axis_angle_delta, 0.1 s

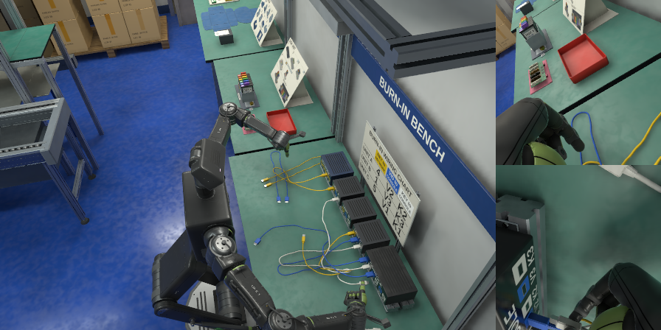R 556 -317 75, 47 88 -2, -4 0 -100, 0, tips 17 36 124, 16 56 125, 7 45 63, -10 43 56, -22 41 51. L 430 400 172, 17 1 -99, 0 -100 -1, 11, tips 15 -28 125, 15 -66 125, 6 -43 74, -10 -40 66, -21 -39 60. Base. Camera 103 -976 1498, 7 71 -70, 98 -17 -8

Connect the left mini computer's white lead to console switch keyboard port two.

right position: 1.0 0.0 -0.6; rotation: -0.32 -0.93 -0.14 0.3; thumb: 0.1 0.8 -0.3; index: 0.1 -0.8 -0.3; middle: 0.0 0.1 -0.1; ring: 0.0 0.0 0.0; little: 0.0 0.1 0.0
left position: -0.1 0.1 0.0; rotation: -0.53 -0.80 0.28 0.1; gripper: 1.1; thumb: 0.0 0.0 0.0; index: 0.0 0.0 0.0; middle: 0.0 0.0 0.0; ring: 0.0 0.0 -0.1; little: 0.0 0.0 0.0
base: 0.0 0.0 0.0
